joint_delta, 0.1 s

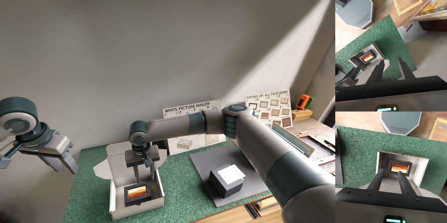R joints 80 23 -95 101 79 -83 80, 571 -52 151, 1 -1 -100, 2 100 -1, 51. L joints 81 46 -72 120 80 -98 48, 572 212 311, 19 -4 -98, 39 92 4, 50. Torso joints 835. Base. Camera 142 -25 762, 81 -25 -53, -29 -96 0

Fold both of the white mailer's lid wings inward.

R532562522539540475470497 L499478490461506508375500 B500500500
